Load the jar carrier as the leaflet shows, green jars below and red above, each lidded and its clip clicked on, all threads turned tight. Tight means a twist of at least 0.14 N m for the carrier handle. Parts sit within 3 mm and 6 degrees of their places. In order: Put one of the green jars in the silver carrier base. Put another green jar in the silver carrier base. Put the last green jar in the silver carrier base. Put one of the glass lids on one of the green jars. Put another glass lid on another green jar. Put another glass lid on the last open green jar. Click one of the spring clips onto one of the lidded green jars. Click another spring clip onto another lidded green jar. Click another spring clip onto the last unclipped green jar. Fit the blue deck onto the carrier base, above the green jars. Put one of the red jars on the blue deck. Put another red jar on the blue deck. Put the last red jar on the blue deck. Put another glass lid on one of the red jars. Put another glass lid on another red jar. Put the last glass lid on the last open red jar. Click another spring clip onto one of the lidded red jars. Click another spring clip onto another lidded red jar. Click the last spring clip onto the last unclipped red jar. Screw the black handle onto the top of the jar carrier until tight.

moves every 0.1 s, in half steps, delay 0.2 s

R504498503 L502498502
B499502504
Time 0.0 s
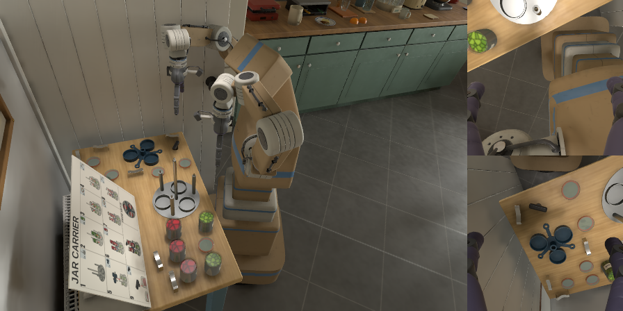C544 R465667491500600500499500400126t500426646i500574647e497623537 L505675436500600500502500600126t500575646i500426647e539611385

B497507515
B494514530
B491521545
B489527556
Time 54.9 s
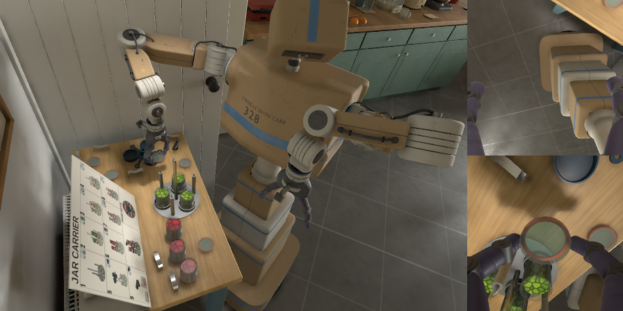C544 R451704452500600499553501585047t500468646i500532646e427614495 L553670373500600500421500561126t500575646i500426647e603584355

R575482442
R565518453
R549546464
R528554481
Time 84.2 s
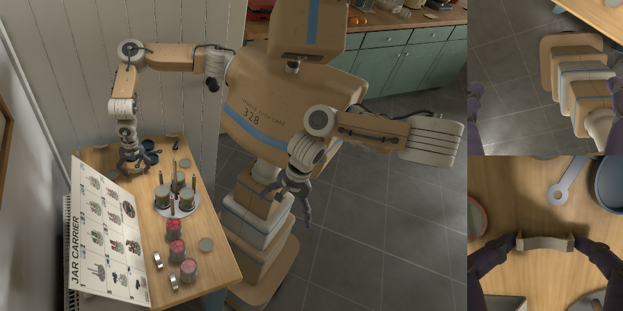C544 R424732453500600500593500537057t500463646i500537646e426629497 L553670373500600500421500561126t500575646i500426647e603584356

Rt500512498i500482497
Rt500524493i500464488
Rt500534488i500452479
Ri500454480
R504480501500506500500t500534488i500452479
R504452501500516500500
R508426501500524502500
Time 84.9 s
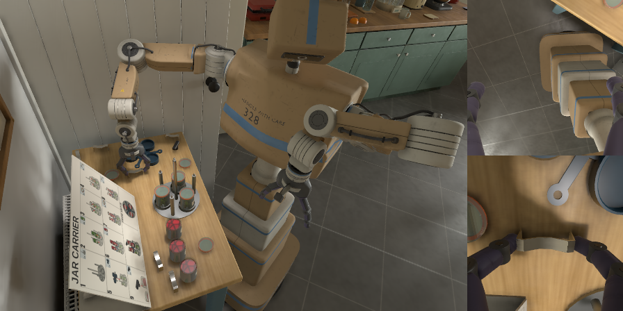C544 R424729453500600500594500534052t500466645i500535646e426629497 L553670373500600500421500561126t500575646i500426647e603584356

R516406501500530500500
R530400501500534500500
R545400500502536500500e506444503
R560406496502536498500e508434491
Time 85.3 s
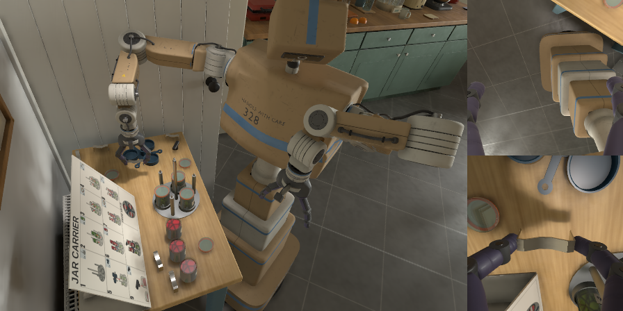C544 R427713453499600499599501514052t500466645i500535646e426622503 L553670373500600500421500561126t500575646i500426647e603584356

R570412492502536498500e514426478
R577418488502538498500e517426471
R582424484502538498500e521430463
R583432476503536496500e527430454
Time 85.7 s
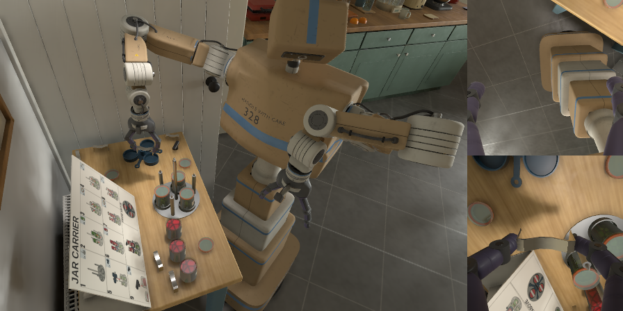C544 R441694451499600499599501487052t500466645i500535646e429606500 L553670373500600500421500561126t500575646i500426647e603584356

R587434467503536496500
R585438456500536498500
R580440449500538498500
R578442441500538498500
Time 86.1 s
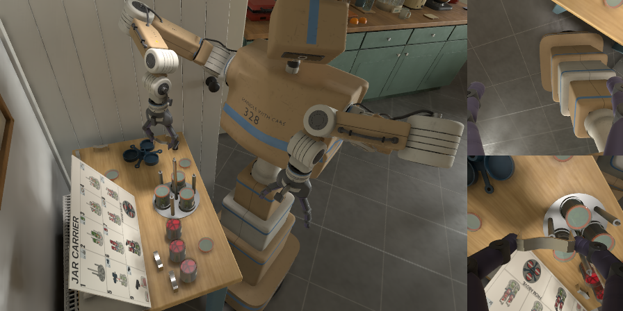C544 R460679443499600500591501457052t500466645i500535646e435593490 L553670373500600500421500561126t500575646i500426647e603584356

R571444433500536498500e549456430
R564454426500536498500e552464428
R559470419500536498500e553480420
R548506425498536498500
